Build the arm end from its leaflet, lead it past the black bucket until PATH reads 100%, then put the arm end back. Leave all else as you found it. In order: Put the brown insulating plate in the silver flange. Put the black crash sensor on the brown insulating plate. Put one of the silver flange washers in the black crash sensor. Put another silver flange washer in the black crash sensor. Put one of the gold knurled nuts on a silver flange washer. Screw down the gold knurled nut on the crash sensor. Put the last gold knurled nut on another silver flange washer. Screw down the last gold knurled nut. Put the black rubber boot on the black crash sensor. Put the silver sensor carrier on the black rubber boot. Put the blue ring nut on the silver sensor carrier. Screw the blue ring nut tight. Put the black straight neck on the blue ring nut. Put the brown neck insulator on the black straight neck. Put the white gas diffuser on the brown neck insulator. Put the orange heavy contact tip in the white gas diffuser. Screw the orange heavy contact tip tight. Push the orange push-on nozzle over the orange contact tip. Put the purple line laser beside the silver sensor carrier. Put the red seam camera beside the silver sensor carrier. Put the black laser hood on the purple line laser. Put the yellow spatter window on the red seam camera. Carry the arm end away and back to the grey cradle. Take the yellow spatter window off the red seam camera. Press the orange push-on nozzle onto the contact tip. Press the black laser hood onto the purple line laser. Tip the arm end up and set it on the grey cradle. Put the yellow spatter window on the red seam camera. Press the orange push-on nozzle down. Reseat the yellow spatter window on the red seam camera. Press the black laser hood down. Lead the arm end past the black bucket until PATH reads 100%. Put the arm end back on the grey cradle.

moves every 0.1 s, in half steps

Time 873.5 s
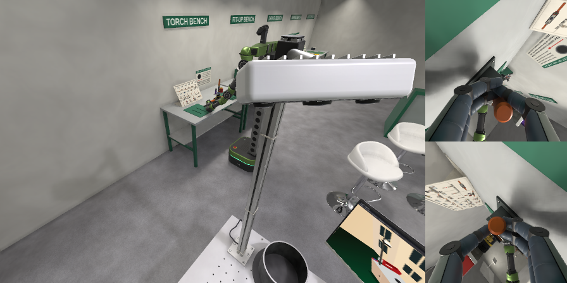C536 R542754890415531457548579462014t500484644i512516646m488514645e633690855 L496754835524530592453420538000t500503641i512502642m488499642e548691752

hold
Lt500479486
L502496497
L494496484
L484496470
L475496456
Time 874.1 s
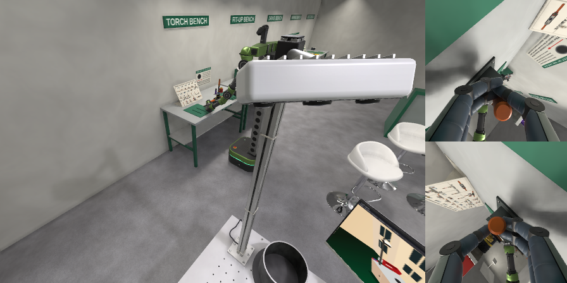C536 R542754890415532458548579462014t500484644i512516646m488514645e634691855 L495754834524530592453420538000t500503641i512503642m488500642e548690752

L470496445i500515492
L473492440
L482486439t500479486
L500482444500502500500m500515492
R503498502 L519478448t500504504i500493504m500490505
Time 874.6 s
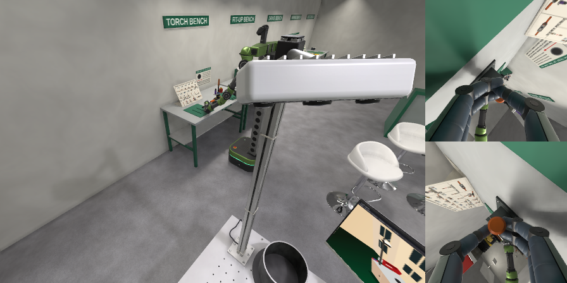C536 R542754890415532458549579462014t500484644i512516646m488514645e634691855 L490752823524530592453420538000t500503641i512503642m488501641e546690748

R505496503 L529472452i500493505
R507496505 L532468457t500502504
R508494506 L524474468t500498499i500500501m500500501
Lt500485491i500511494m500514494
R507492507 L508492491t500474482i500520488m500524488
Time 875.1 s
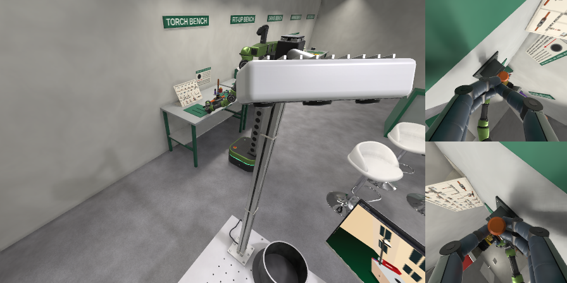C536 R542753890415532457549578462014t500484644i512516646m488514645e634691855 L495748816524530592453420539000t500504644i512499645m488495645e559696742

R504492508 Lt500473481i500521487m500523487
R503494507503502499500 Lt500476483m500520489
R503492507 Lt500478485
R504490505 Lt500480486m500517490
R502490504503500499500
